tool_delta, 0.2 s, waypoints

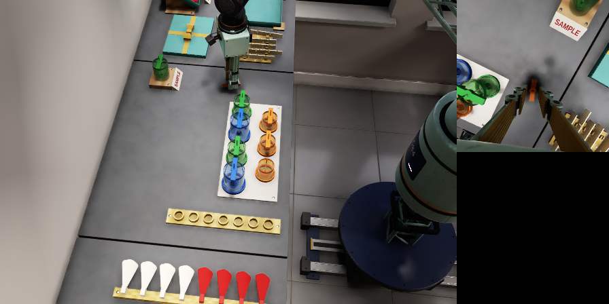R 15 1121 1045, 0 100 0, -22 0 97, 33. Base. Camera 1979, 0 84 55, 100 0 0

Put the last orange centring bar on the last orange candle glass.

R501500508500500500479 B500500500
